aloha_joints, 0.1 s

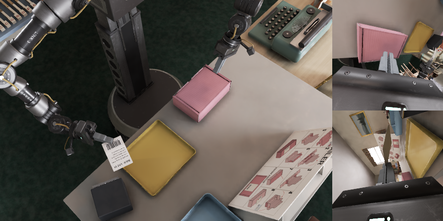R joints -23 74 -42 96 53 26 -22, 413 -498 140, 91 40 -2, -2 1 -100, 0. L joints 86 19 -98 96 -52 3 -11, 514 -4 170, -2 -50 -87, 4 -87 50, 4. Torso joints 864. Camera 969 -687 1270, -38 32 -87, 72 69 -6
[1.494, 0.335, -1.713, 1.680, -0.906, 0.051, -0.199, 0.04, -0.397, 1.288, -0.725, 1.671, 0.929, 0.445, -0.385, 0.00, 0.864]

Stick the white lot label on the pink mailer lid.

[1.494, 0.334, -1.713, 1.679, -0.906, 0.051, -0.198, 0.06, -0.353, 1.297, -0.770, 1.861, 0.810, 0.376, -0.547, 0.00, 0.864]
